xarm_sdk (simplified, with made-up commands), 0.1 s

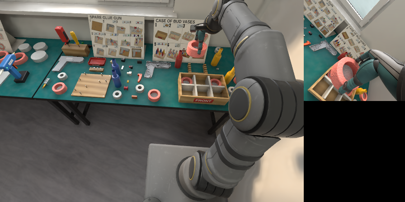R 547 5 404, 0 0 -100, 100 3 0, 54, tips 12 -8 104, 13 81 106, 5 38 54. Base. Head 4 57. Camera 9 164 771, 54 4 -84, 7 -100 0
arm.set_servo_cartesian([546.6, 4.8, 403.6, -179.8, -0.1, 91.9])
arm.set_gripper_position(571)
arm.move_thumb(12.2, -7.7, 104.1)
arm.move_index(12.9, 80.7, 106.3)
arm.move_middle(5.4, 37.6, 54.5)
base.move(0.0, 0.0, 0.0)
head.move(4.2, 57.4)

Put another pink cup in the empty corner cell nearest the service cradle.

arm.set_servo_cartesian([554.0, -30.3, 365.4, -179.9, -0.1, 81.4])
arm.set_gripper_position(410)
arm.move_thumb(12.3, 1.1, 106.1)
arm.move_index(12.9, 77.7, 106.3)
arm.move_middle(5.4, 37.7, 54.5)
base.move(-0.2, 0.0, 0.0)
